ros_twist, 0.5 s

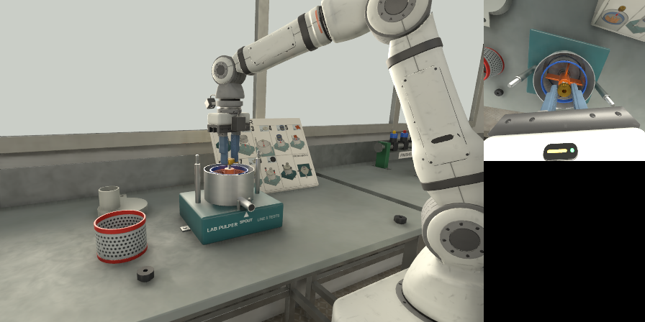R 495 253 181, 0 -1 -100, 30 -95 1, 27. Camera -162 568 332, 86 -46 -21, -47 -88 2

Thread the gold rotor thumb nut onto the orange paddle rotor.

twist: {linear: {x: -0.001, y: 0.000, z: -0.014}, angular: {x: 0.00, y: 0.00, z: 0.00}}
gripper: {position: 0.019}
